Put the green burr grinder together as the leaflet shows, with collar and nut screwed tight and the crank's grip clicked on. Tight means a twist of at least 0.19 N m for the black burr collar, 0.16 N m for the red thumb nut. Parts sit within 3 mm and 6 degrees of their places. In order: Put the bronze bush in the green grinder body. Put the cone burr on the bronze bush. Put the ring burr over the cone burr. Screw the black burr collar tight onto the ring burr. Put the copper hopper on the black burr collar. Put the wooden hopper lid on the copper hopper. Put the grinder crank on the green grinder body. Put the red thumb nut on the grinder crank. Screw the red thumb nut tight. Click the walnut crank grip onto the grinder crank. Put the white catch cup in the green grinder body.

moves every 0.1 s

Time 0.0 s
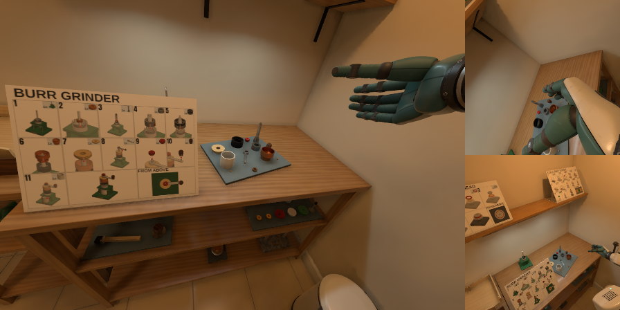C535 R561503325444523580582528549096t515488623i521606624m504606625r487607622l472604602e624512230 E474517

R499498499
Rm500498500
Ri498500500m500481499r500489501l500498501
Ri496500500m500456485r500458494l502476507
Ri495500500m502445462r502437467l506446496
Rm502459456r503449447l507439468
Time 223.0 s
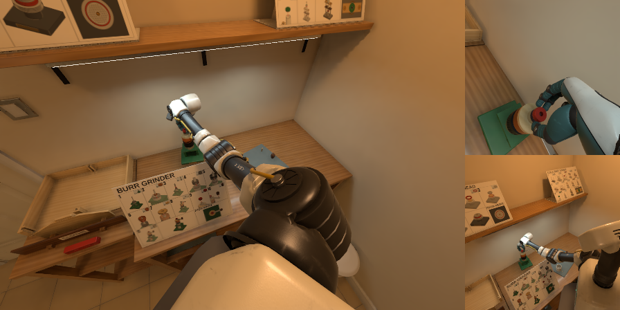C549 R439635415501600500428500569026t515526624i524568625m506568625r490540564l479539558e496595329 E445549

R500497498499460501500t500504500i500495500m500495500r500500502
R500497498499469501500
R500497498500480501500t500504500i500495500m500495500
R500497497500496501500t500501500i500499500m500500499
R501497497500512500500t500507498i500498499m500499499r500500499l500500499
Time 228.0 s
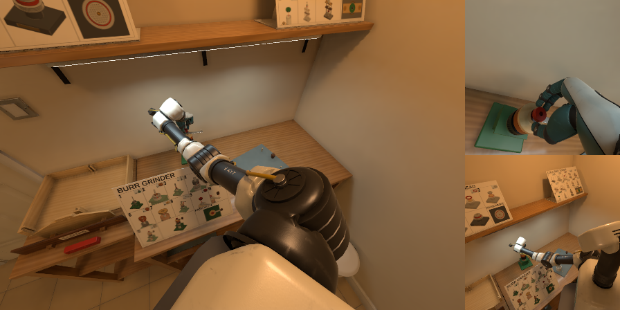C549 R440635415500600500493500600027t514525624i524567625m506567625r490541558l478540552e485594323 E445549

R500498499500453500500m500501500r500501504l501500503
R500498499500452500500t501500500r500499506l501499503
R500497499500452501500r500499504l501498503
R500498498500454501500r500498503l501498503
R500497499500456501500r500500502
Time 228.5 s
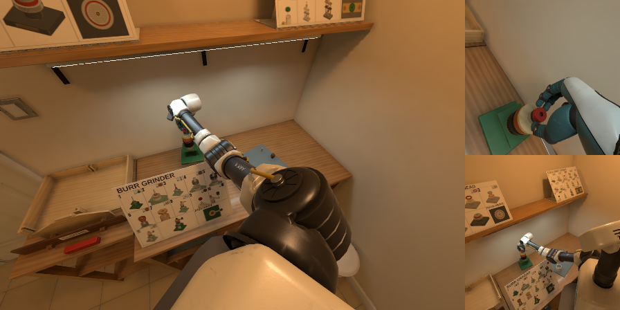C549 R439635415500600500427500568027t515525624i524568625m506568625r490540564l479539557e497595330 E445549

R500497498500461500500t500506500i500495500m500495500r500500503l500500503
R500497499500470500500l500501502
R500497498499481500500i500495500m500495500
R500497498500497501500t500503499i500499500m501500500
R501498497500513501500t500508498i499498499m500498499r500501498l500500499
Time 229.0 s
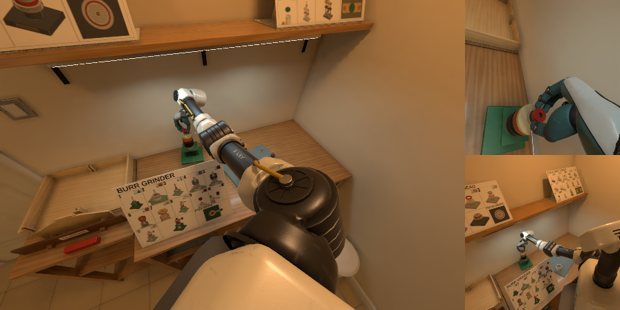C549 R439635415500600500406500533021t516527625i524563625m506563625r490540566l479539560e494581336 E445549

R502498497500528500500t500514496i499496498m500496498r500500497l500500497
R501498497500537500500t500514496i499495498l501500497
R500498498500542500500t501513496i499494498m500493497r500500497
R500498498500545500500r500500497l501501498
R500498498500547500500l500500498
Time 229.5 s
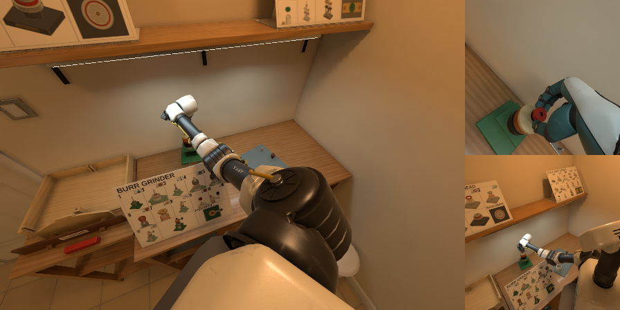C549 R439635415500600500449500586019t515530624i524563625m507564625r491540562l479540556e495597327 E445549

R501498498500548500500r500500497l500500498
R501497498500548500500t502512497l500500498
R501497498501546499500t501510498i499495499m499494498
R501497498501537499500t500504499i500498499m500498499r500500501l501500500
R501497498500525499500t500499500i500501500m500501500l500500501
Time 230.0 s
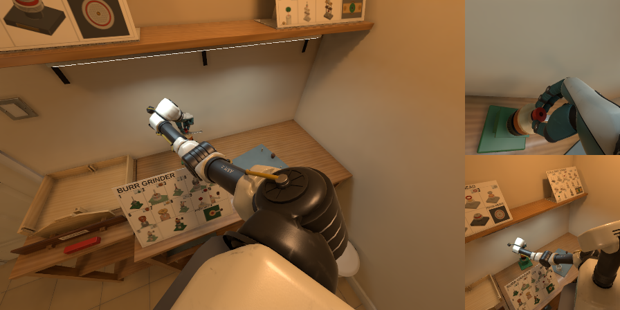C549 R440635415499600500522500598020t515529624i524563625m506564625r491540560l479540554e482590323 E445549

R501497498500509499500t500497500i500503500m500503500
R501497498500494500500l500500501
R501498498500475500500i500502500m500502500
R501499498500461500500r500500502l500500502
R501499498500454500500i500501500m500501500
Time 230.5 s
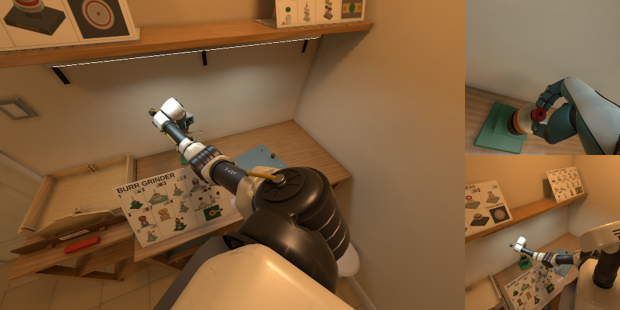C549 R440635415500600500497500600025t515526624i524566625m506567625r491540561l479540555e486594323 E445549

R500498499500452500500r499500503
R499497499500453500500i500501500l500500502
R499498498500452500500r500500502
R500498498500454501500r500500502l500500502
R500497498500457501500t500501500m500499500l500500502
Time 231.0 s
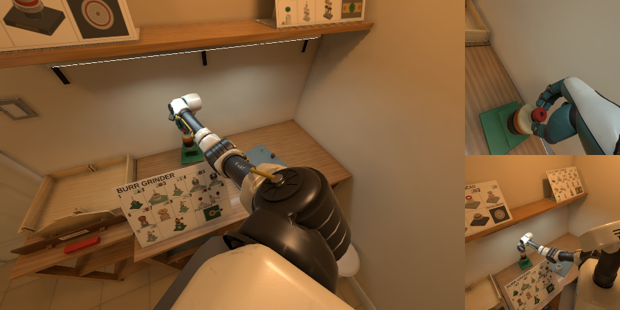C549 R439635415501600500419500558026t515526624i524568625m506568625r490540565l478539558e496594330 E445549

R500497499499464501500t500505500i500497500m500495500
R500497498499472501500
Rt500501500i500496500m500495500
R500497497500502501500t500499500i500496501m500499500
R500497497500518500500
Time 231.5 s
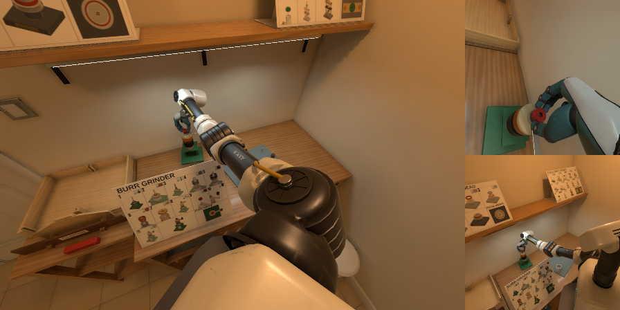C549 R439635415500600500407500536022t515526625i524563626m506563626r490540566l478539560e494582336 E445549

R501497497501530500500t500504499i500501500m500499499
R502498497501538500500t500509498i499499499m500496499r500501499l501500499
R501498498500543500500t501514497i499496498m500494498r500500497l501500497
R500498498500546500500t502513497i499493498m500492498
R500498498500548500500i499492498m500492497r500500497
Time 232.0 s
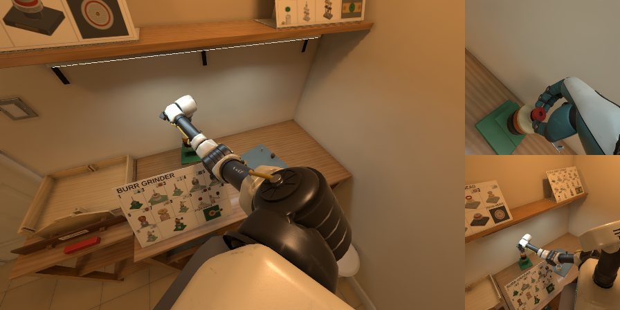C549 R439635415500600500446500584019t515530624i524564625m507563625r490540563l479540557e494597327 E445549

R500498498500548500500t502512497r500500497l501500498
R500498498500548500500l501500498
R500498498501544499500t501508498i499496499m499495499l500500499
R500498498501534499500t500502500i500499500m500499500r500500501l500500501
R500498498500520499500t500499500i500502500m500502500
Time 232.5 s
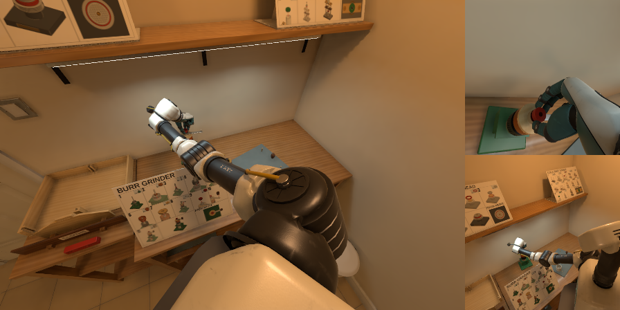C549 R440635415499600501524500597020t514528625i524564626m507563626r490540561l479540556e481589323 E445549

R501498498500504499500t501497500i500504500m500504500
R501498498500488499500t501497500i500505500m500504500
R501498498500471500500i500503500
R501498498500459500500t500499500m500503500r500500502l500500501
R501498498500453500500m500501500l500500502
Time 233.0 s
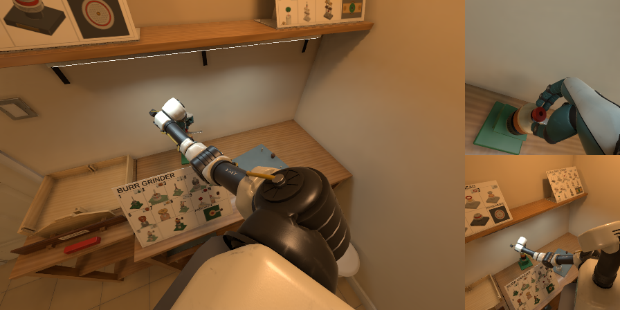C549 R440635415500600500484500599028t515525625i524568626m507568626r490540563l479540557e487595323 E445549

R500498499500451500500r500500502
R499497499500452500500r500500502l500500502
R499498499500453501500
R500497499500455501500r500501501
R501497498500458501500t500506500i500494500m500494500r500501501
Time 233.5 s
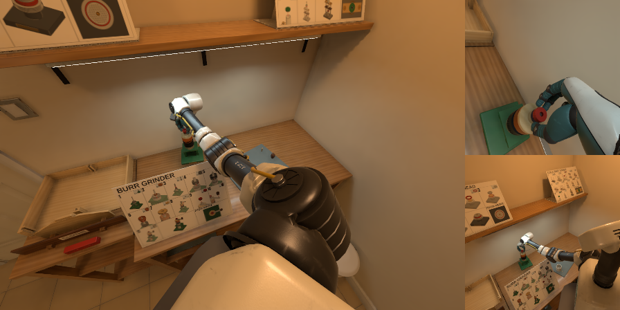C549 R439635415501600501416500555027t515525625i524568626m507568626r490540565l479540559e497593331 E445549

R500496498499466501500
R500497498499475501500t500506500i500494500m500494500
R500497498500486500500t500504499i500499500m500499499
R500497497t500510497i499498499m500497498r500500498l500500499
Rt500515495i499495498m499495497r500500497l501500497
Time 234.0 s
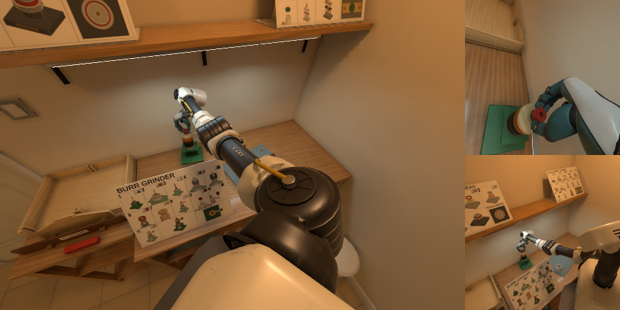C549 R439635415501600500404501526020t516528625i524563626m507563625r490541565l478540559e492577337 E445549

hold
Rt499514496r500500497
R500496498500503501500r500500497l500500498
R500496498500509501500l500500498
R500496498500517500500r500500497l500500498
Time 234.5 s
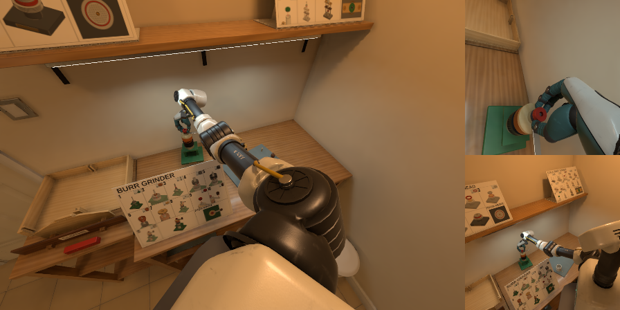C549 R439635415500600500406500534019t515529624i524563625m506563625r491540561l479540555e494581336 E445549

R500497498501529500500l500501498
R500497498501537500500r499500497l500501498
R500496498501543500500
R500497498500546500500r500501498l500501498
R501497498500548500500
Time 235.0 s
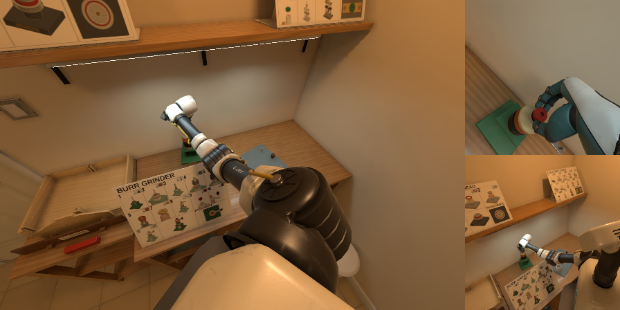C549 R439635414500600499451501587019t514529624i524563625m506564625r490541557l478541552e495597327 E445549

R501497499501548500500
R501497499501548500500t502512497r500501499
R501496498501546499500t501509498i499496499m500495499
R501496498501537499500t500503499i500499499m500498499
R501496498501524500500t500499500i500501500m500501500r500499501
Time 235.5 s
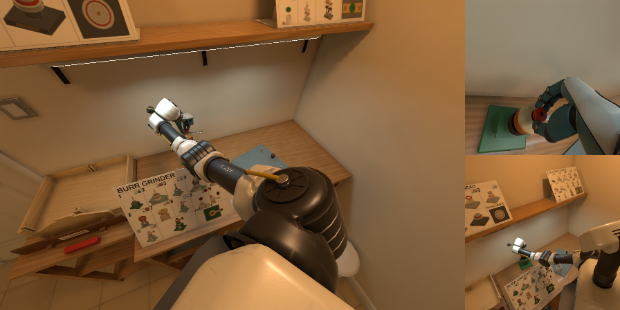C549 R440635415500600500519500598020t514529624i524563625m506564626r490542556l478541551e481589323 E445549

R502497498500507500500t500497500i500503500m500503500
R502497498500491500500t500497500i500504500m500504500
R501498498500474500500
R501499498500460500500m500501500
R501498499500454500500i500501500r500500503l500498502
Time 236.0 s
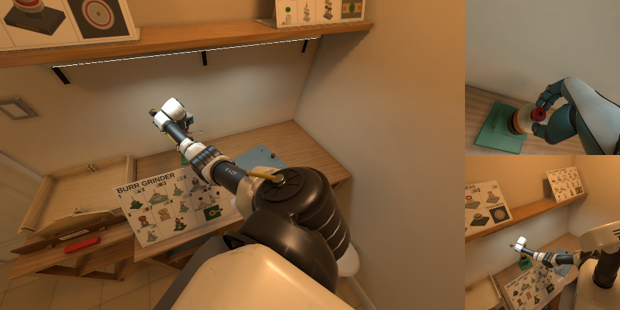C549 R440635415500600500495500600027t514525624i524567625m506568626r491541557l478541551e486595323 E445549

R500498499500453500500t501500500l500498505
R499498498500452500500
R499498498500452500500r500500505
R499497498500454501500l501500502
R500497498500457501500t500503500i500499500m500497500r499500505l501500504
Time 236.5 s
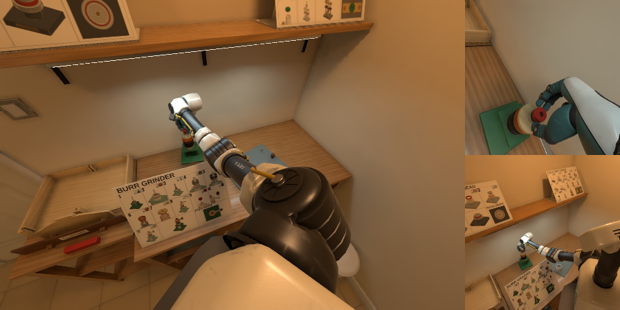C549 R439635415501600500418501557027t515525624i524568625m506568626r491540564l479539557e496593331 E445549

R500497498500465501500t500505500i500496500m500495500
R500497498500474501500t500505500m500494500
R500497498499488501500t501500500i500496500m500495500
R500497497500503501500i500496500m500499499
R501497497500519500500t499505499i499499500m500498499l500500499
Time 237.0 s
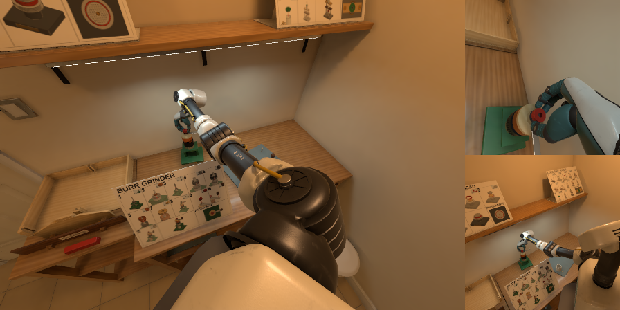C549 R439635415500600500407500536022t516526625i524563625m506563626r490541566l479539560e494582336 E445549

R502498497500531500500t500512497i499498499m500497498r500500498l500500498
R501498497500539500500t501515496i499496498m500493497r500500497l500500497
R501498498500544500500i499495498
R500498498500547500500i499494498m500492497r500500497l501501497
R500498498501548500500t501511497r500500497
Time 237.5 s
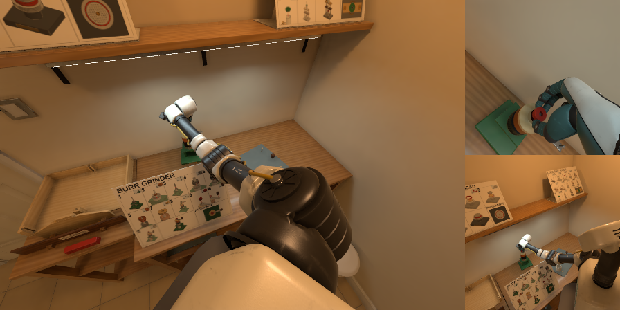C549 R439635415500600500456500590018t515530624i524564625m506563625r490540562l479540556e494597327 E445549

R500498498501547500500l501501498
R500498498500547500500r500500497l500500498
R501497498500543499500t501507498i499497499m500496498r500500499l500500499
R501497498500533499500t500501500i500499500m500499500r500500501l500500501
R501497498500519499500t500498500i500502500m500502500
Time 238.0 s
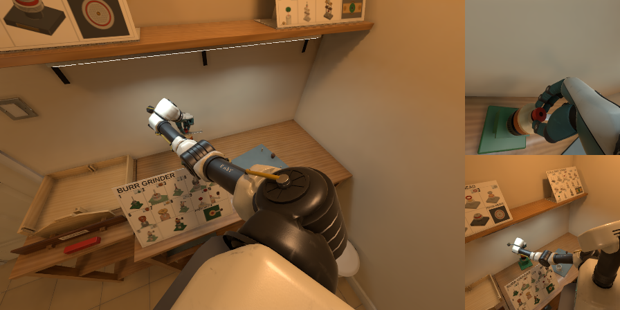C549 R440635415500600500525500597020t515528624i524564625m506564626r490540561l478540555e481589323 E445549

R501497498500503500500t500497500i500503500m500503500
R501498498500486500500i500503500
R501498498500469500500
R501498498500458500500m500502500r500500501l500499501
R500498498500453500500r500500502l500500502
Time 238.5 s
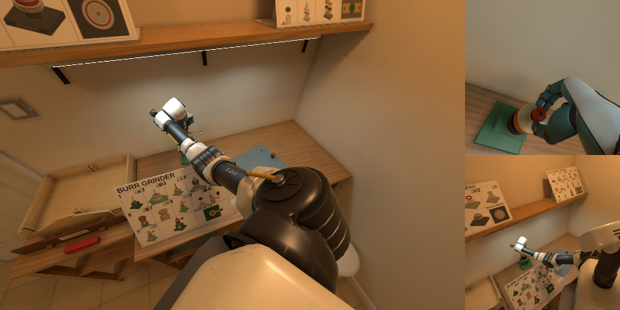C549 R440635415500600500482500598026t515526624i524567625m506567625r490540562l478540556e487595323 E445549

R500498499500452500500l500500502
R500498499500452500500i500501500r500500502
R500498499500453501500r500500502l500500501
R499497498500455501500r500500502l500500501
R500497498500459501500t500504500i500496500m500495500r500500502l501499502
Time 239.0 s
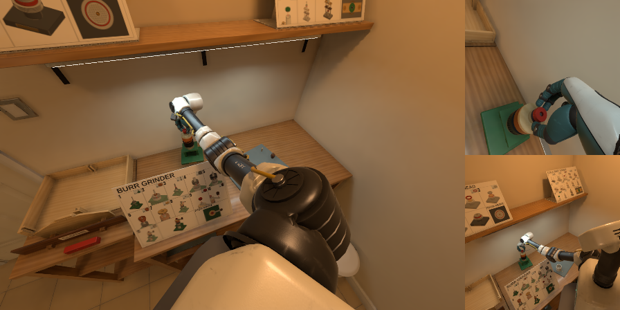C549 R439636415501600500419501559027t515526624i524568625m506568625r490540565l478540558e496592331 E445549

R500496499500468501500
R500496498500478501500t500504500m500495500
R500497497500493501500t500499500i500496500m500496500
R500498497500508500500t500501500i500498500m500499500
R501498497500523500500t500506499i499499500m500498499r500500499
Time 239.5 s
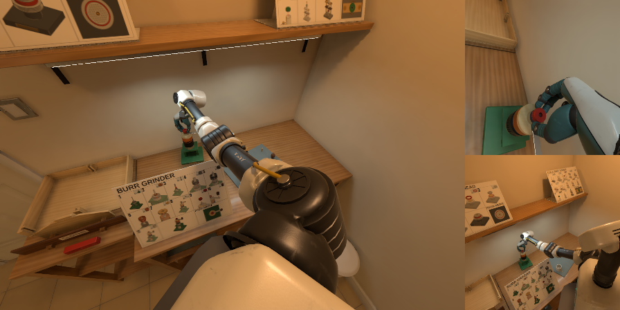C549 R439635415500600500408500539021t514526625i524563625m506562626r490540566l479539559e495584335 E445549

R501498497500533500500t501512497i499498499m500496498r500500497l500500498
R501498497500540500500t502515496i499496498m500495497
R500498498500545500500i499495498m500494497r500500497l501500497
R500498498500547500500t503512497i499493498m500492497r500500497
R500497498501548500500r500500497l501501498
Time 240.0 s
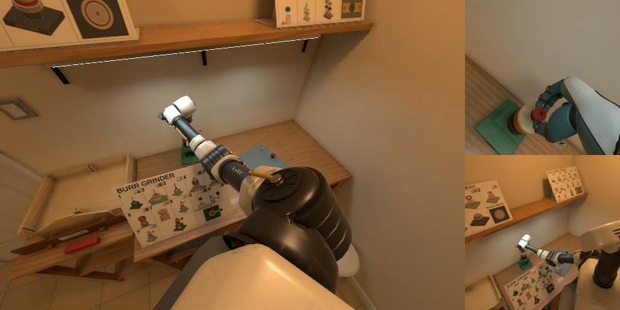C549 R440635415500600499460500592018t514530624i524564625m507563625r490540562l479539556e494597326 E445549

R500497498501547500500r500500497l500500498
R500497498500547500500m499493498l500500498
R500497498500540499500t501506499i499497500m500497499r500500499l500500499
R500497498500530499500t499500500i500501500m500501500r500500501l500500501
Rt500498500i500503500m500503500
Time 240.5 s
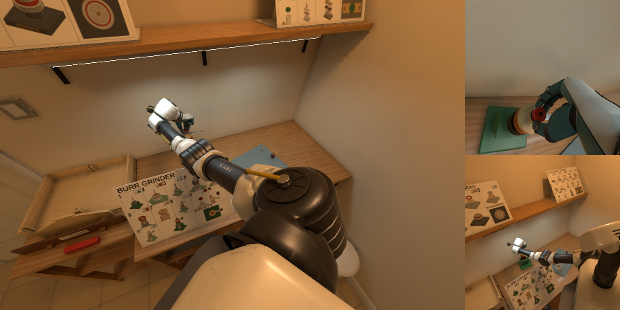C549 R440635415499600500527500596021t513528624i524564625m507563626r490540561l479540555e480588324 E445549

R500497498501498499500t501497500i500504500m500503500
R500498498501480499500i500503500r500500501
R501498498500465500500i500501500
R502498498499456500500i500499500
R501497499500452500500
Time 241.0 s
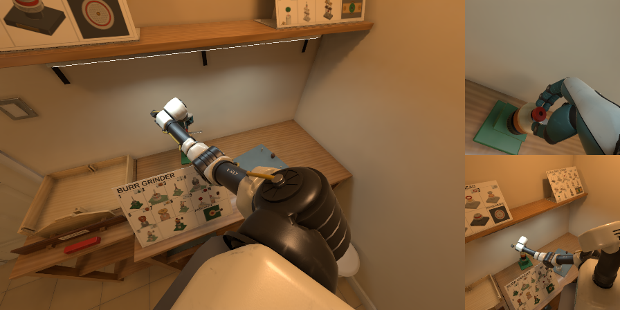C549 R440635415500600500485500599026t514526624i524567625m507566626r490540562l479540556e488596324 E445549

R500498499500452500500
R499498499500452501500m500502500l501500501
R499497498500454501500i500501500r500500502l500500502
R500496498500457501500
R500498499499462500500t501505500i500495500m500494500r500500504l500499503
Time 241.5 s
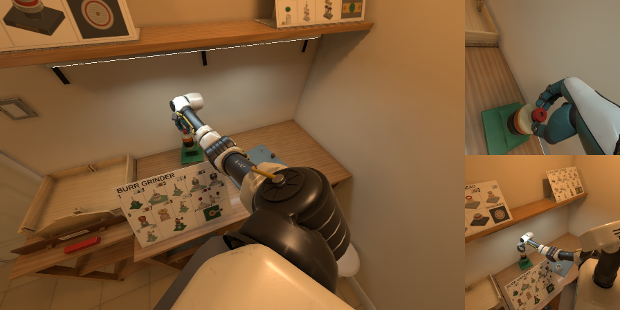C549 R439635414501600500417500556027t514526624i524567625m507568626r490540563l479540557e497592331 E445549

R500497499500470501500i500495500m500494500
R500496497500479501500t500502500i500495500m500494500
R501497497500489501500t500504499i499500500m500499499
Rt500509498i499498499m499498498r500501498l500501499
Rt500512497i499496499m499497498r500500497l501500497
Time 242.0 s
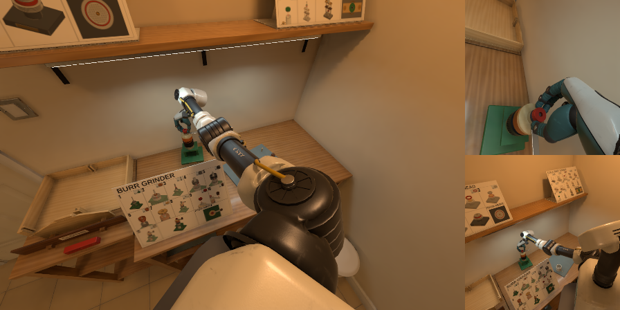C549 R439635415500600500404500527021t516527625i523564625m506563625r490540566l479539559e493578337 E445549

Rt500510498i500496499l501501497
R500497497t500510498i500495499m500496499r500500497
R500497497500503500500t501514496i499493498m500494498r500500497l501500498
R500497497500507500500t501515496l500500498
R500498497500516500500r500500497l500500498
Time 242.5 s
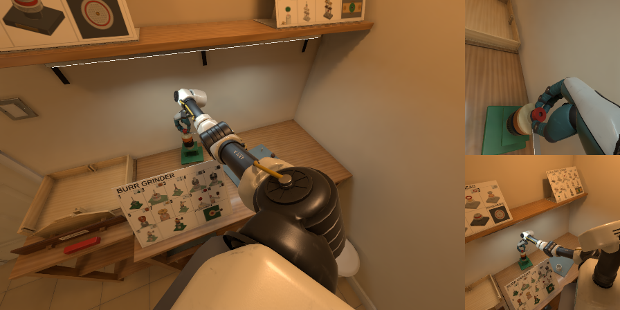C549 R439635415500600500406500534019t515528624i524563625m506562625r491540561l479539555e494581336 E445549

R500497497500526500500l500500498
R501497497500532500500t502517495i499493498m500494498r500500497l500501498
R501498498500537500500t503519494i499492497m500493497r499501498l500501498
R500498498500540500500t503520494i499490497m500491497
R500497497501541500500r500501499l500501499
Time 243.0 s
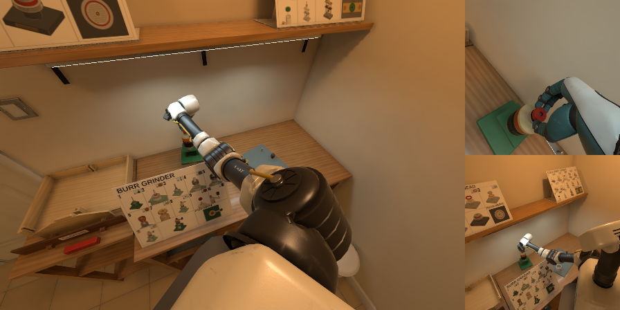C549 R439635415500600499437500578018t514529624i524563625m506562625r490541558l479540552e496596328 E445549

R500497498501537500500r500501499l500501499
R500497498500526499500t504519494m499491496
R500497498500515499500
Rr500501499
R500497498500502500500
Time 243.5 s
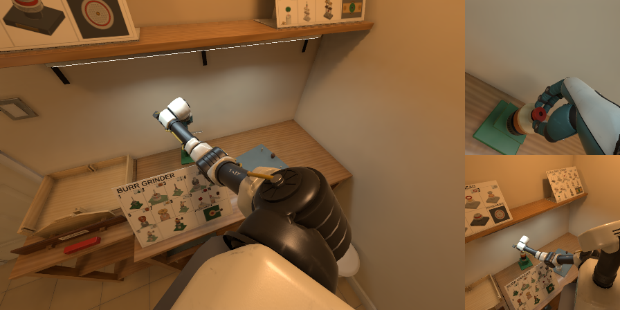C549 R440635415500600500473500596018t514530624i524563625m506562625r490542556l478541551e491597324 E445549

Rt503515496i498492497m500494497r500501499
Rt503513496i498493497r499501499
hold
Rm500494498
R500497498500502500500
R500497498500505500500
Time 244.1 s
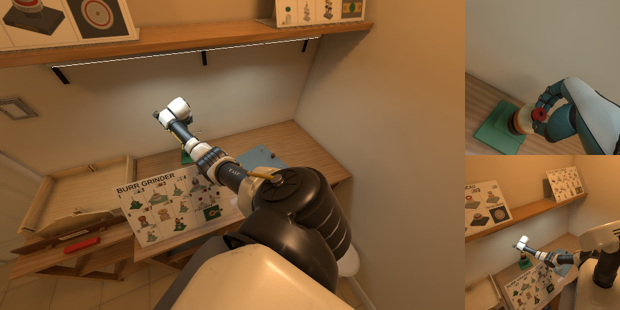C549 R439635414500600500474500597018t514529624i524563625m506562625r489543556l478542551e490597324 E445549

R500497498501512500500t504515496i499492498
R500497498500523500500t504517495i499491497m500493497
R500497498500532500500t504519494i498490497m500492497
R500497498500534500500i498489497m500491497
R501497498501532500500
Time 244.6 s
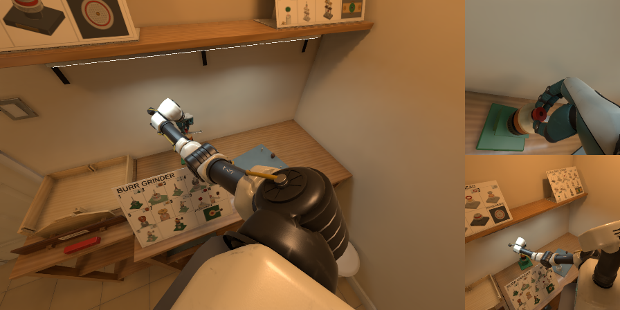C549 R439636415500600500509500600018t513529624i524563625m506563625r489543556l478542551e482591323 E445549

R501497498500525499500m499490496
R502497498500517499500t507520494i498491497m499489495
hold
R503497496500503500500
hold
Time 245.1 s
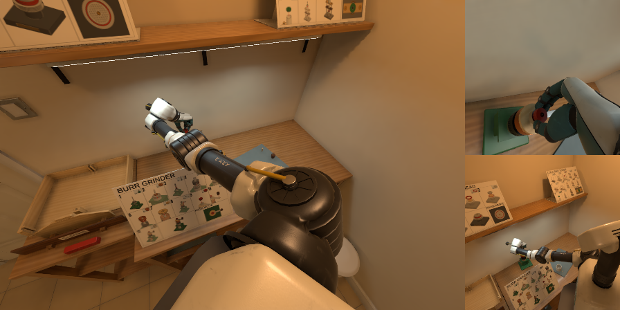C549 R439635415500600500539500592017t513530624i523561625m507564626r489543556l478542551e476579324 E445549

Rt508519494m499488495
hold
R503497497t504510498i499496499m500494498
Rt499500500i500499500m501500500
Rt499498500i500502500m500502500
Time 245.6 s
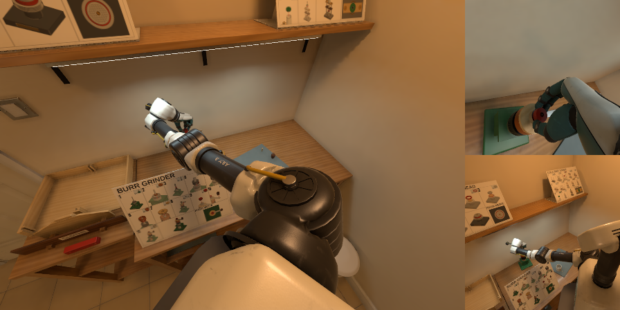C549 R439635415500600500540500592019t514529624i524562625m507565626r489543556l478542551e475579324 E445549

Rt499496500i500504500m500504500
hold
hold
hold
hold
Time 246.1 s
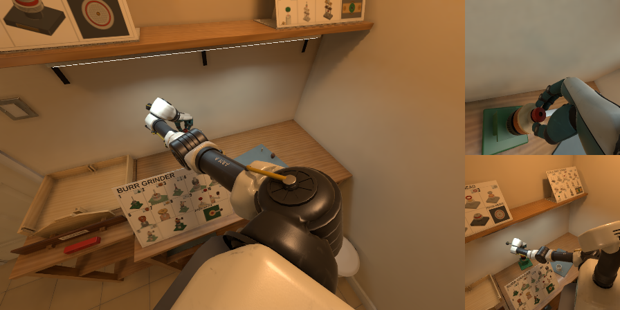C549 R440635415500600500540500592027t513525624i524566625m507569626r489543556l478542551e475579325 E445549

R501498498500497500500
R501498498500491500500i500501500r500499501l500499501
R502498498500482500500t501500500i500502500r500499502l500499504
R501498498501473500500t502500500m499500499r500498506l500499503
R501498498501466500500r500499504l501499506
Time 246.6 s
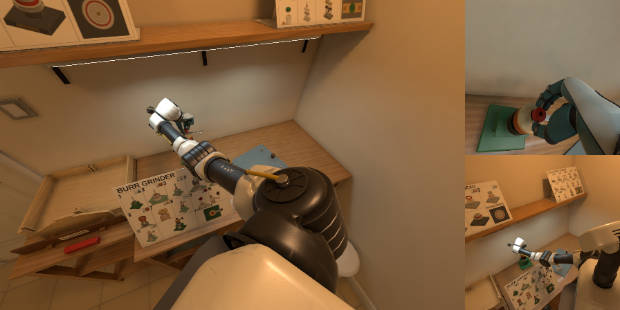C549 R440635415500600500517500599027t514525624i524567625m507569626r490541558l478540554e482590323 E445549

R501498498500460500500l501499504
R500498498500454500500r500500502l501499504
R500498499500450500500m500499500
R500497499500450501500r500500502
R500497499500453501500r500500502
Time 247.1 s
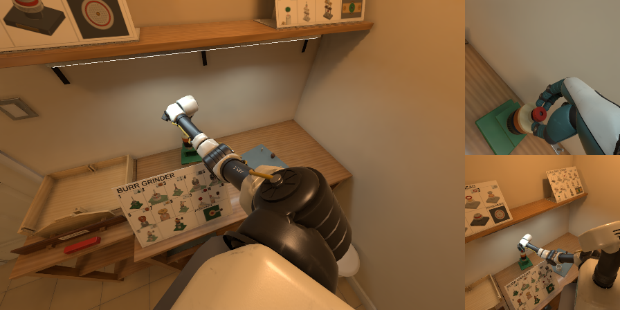C549 R440636415501600500440500580027t515525624i524568625m506568625r490541563l479539559e495597327 E445549

R499497499499457501500r500500502
R500497499499460501500t500505500i500495500m500496500r500500503
R500497499500468501500
R500497498500479500500t500505500i500495500m500496500
R500497497500493500500t500500499i500495500m500496500
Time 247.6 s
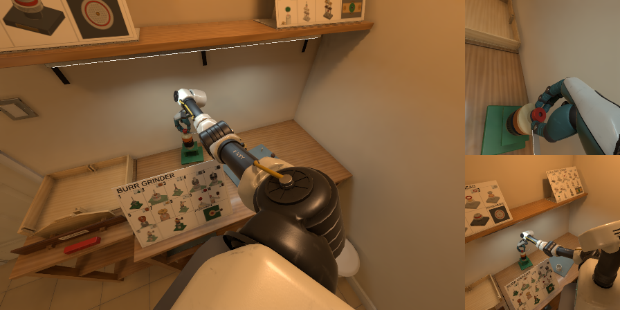C549 R439635415500600500405500531021t516527625i524564626m506564625r490540566l479539559e493581336 E445549

R501497497500505500500t499500499i500499500m500496500
R502498497500518500500m500498500
R502498497500526500500t501512498i499496499m500497499r500500499
R501498497500530500500t502520495i498490497m500493496r500500497l500500498
R501498498500530500500t503524493i498487496m500489495l501500497
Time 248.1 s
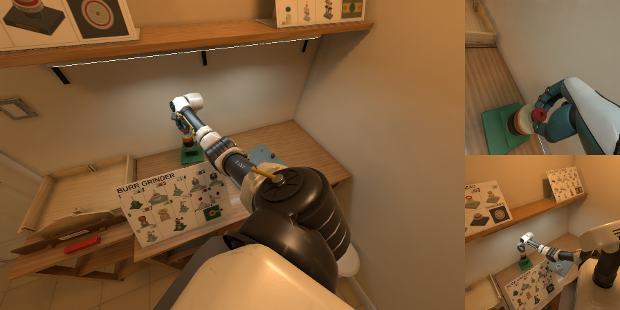C549 R439635414500600500422500563018t513530624i524562626m506563625r490540564l478539558e497593331 E445549

R501498498500530500500t504515496i498490497m500491496r500500497
R501498499501529500500t507516496r500500497l501501497
R501498499501523500500t509518495i497489496m499489495
R501498498500515500500t510520494i497488496m499489495r500500497l500500498
R501498498500508500500t511522493m499489495r500501497l500500498
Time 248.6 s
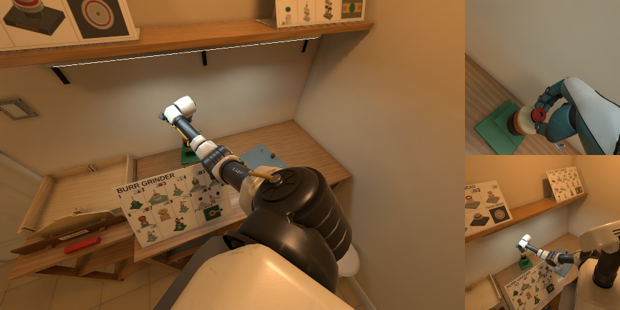C549 R439635415499600500452500588017t510530624i524562626m507563625r490540560l479540554e494598326 E445549

Ri498487495
Rt512521493r500501497l500501498
hold
Rt513521493r500501498
R500498498500502500500t513523492i496486495m499488495l500501499
R500498498500504500500t514524491m499487494r500501499
